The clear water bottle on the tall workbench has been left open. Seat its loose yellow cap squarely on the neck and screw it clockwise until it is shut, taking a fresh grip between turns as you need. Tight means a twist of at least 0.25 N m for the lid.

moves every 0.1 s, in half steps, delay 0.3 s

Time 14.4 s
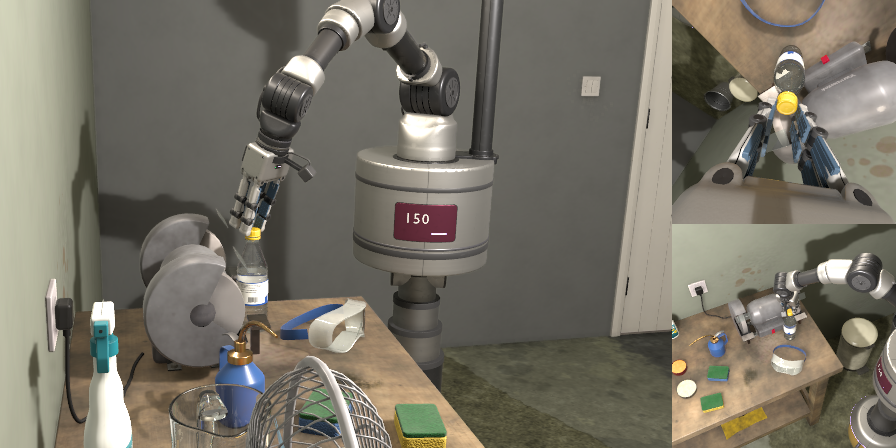C515 R458601639471594519443499418028e514501686

R498538506502520501500
R498538506504524501500
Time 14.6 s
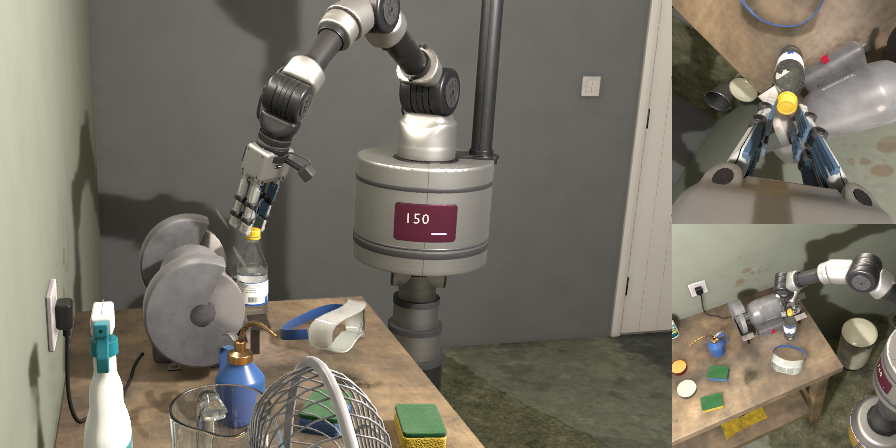C515 R458601639471594519443499418028e514501686

R498538506504526501500
R498538506502526501500
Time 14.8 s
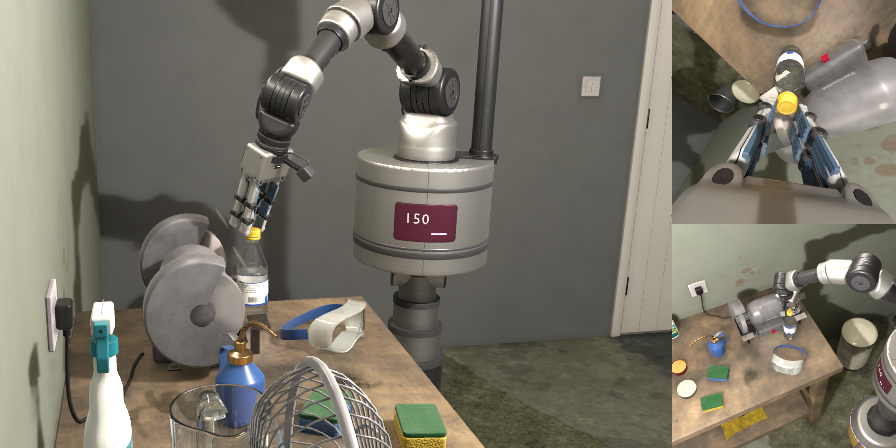C515 R458601639472594521439499421028e514501686

R499542508502532501500
R499544508504538501500
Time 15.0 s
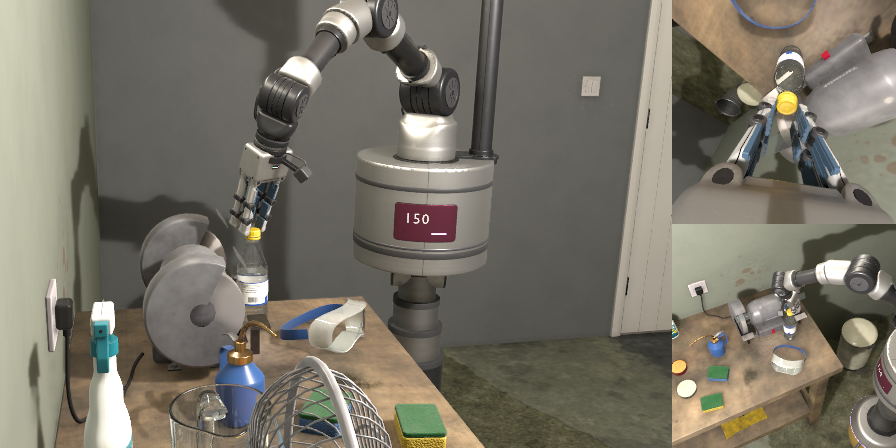C515 R458601639474594523432500426028e514503685

R501544509504542501500
R501544509504540501500
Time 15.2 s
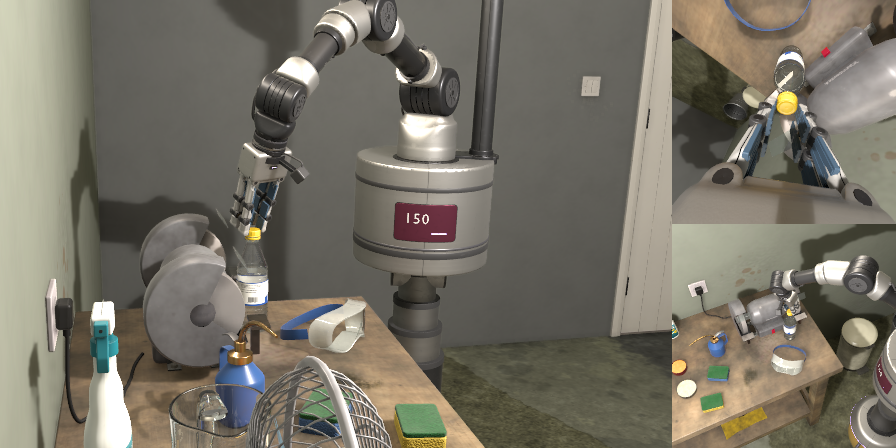C515 R459601639477594525426500432028e513505684

R501544509504540501500
R501544509504536501500
